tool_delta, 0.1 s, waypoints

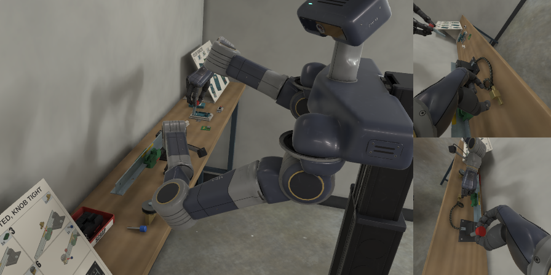R -16 498 1334, -17 99 4, -63 -7 -77, 18, tips 15 29 124, 24 62 125, 5 63 125, -10 43 56, -22 41 51. L -98 660 1095, -33 94 8, -26 -1 -96, 20, tips 15 -22 124, 15 -71 126, 6 -44 74, -10 -40 66, -21 -39 60. Base. Camera 721, 2 44 90, 100 -5 0

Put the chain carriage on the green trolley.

R500500500501501501485t502520494i498491497m500491497r500500500l501499501 L510501530500500500499t500500500i499500500m500500499r500500499l500500499 B500500500
